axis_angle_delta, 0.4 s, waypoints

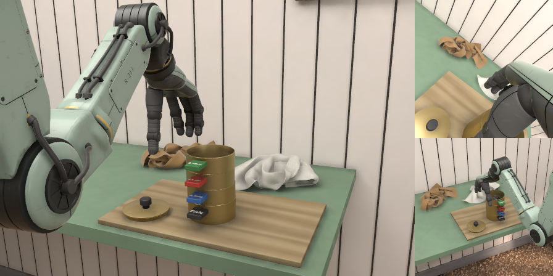R 581 73 186, 3 2 -100, 100 4 3, 115, tips 20 -13 147, 27 126 149, 5 126 150, -16 126 146. Camera -140 -343 397, 88 40 -25, 41 -91 -2

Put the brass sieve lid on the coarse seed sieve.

position: -0.8 2.8 -1.3; rotation: -0.36 -0.13 0.92 25.8; thumb: 0.0 0.1 0.0; index: 0.0 0.0 0.0; middle: 0.0 0.0 0.0; ring: 0.0 0.0 0.0
